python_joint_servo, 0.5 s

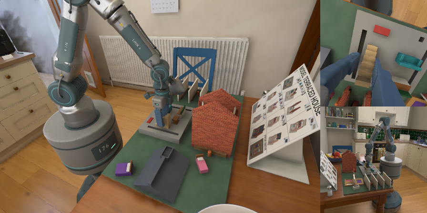R joints -31 22 127 0 31 22, 389 218 825, 0 0 -100, -16 99 0, 36. Torso joints 87. Base. Camera 774 -278 1341, -52 63 -57, 81 58 -9
arm.servo_j([-0.546, 0.387, 2.209, 0.002, 0.547, 0.381])
arm.gripper.move(0.036)
torso.move(0.087)
base.move(0.000, 0.000, 0.000)

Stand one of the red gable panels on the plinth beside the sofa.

arm.servo_j([-0.549, 0.264, 2.165, 0.002, 0.714, 0.384])
